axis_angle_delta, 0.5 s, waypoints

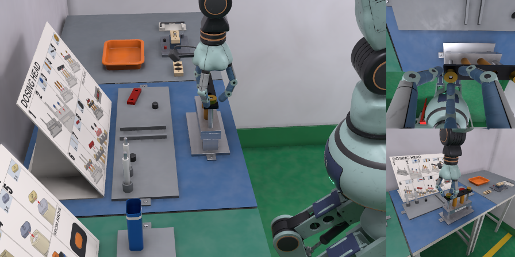R 370 4 152, 0 0 -100, -45 -89 -1, 36, tips 0 -26 147, 23 13 147, -23 13 147. Camera 457 1102 811, -3 -82 -56, -100 3 1

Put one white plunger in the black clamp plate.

position: 4.5 2.4 2.7; rotation: -0.01 0.00 1.00 27.0; gripper: 1.9; thumb: 0.0 0.9 -0.2; index: -0.9 -0.5 -0.2; middle: 0.9 -0.5 -0.2
